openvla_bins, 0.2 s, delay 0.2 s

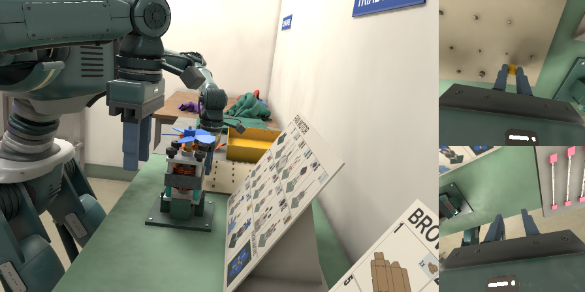R -127 18 594, -10 96 27, -14 25 -96, 40. L -36 69 1145, -10 96 26, -15 25 -96, 19. Base. Camera 421, 11 -96 -27

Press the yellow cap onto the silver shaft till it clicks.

128 128 128 128 128 128 92 127 101 101 128 128 128 0 128 128 128
